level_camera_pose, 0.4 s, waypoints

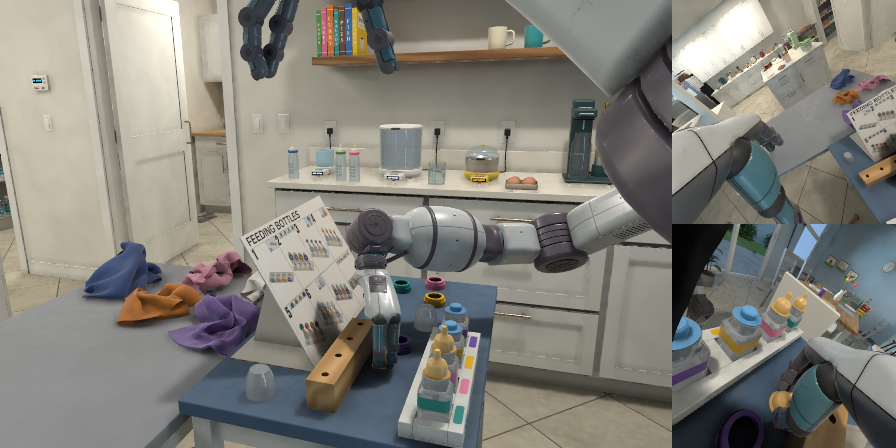R 87 511 931, 0 100 0, 1 0 -100, 24, tips 21 32 153, 30 76 155, 6 77 154. L -13 -32 602, 0 100 0, 96 0 -29, 119, tips 22 14 152, 30 -130 154, 6 -130 154. Base. Camera 535, 0 25 97, 100 2 0
R522628483500600500501500400024t500500500i500500500m500500500 L497492400500600500596500471119t500500500i500500500m500500500 B500500500

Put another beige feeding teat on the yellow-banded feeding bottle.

R522626482500600500501500400008t501507499i500495498m500497499
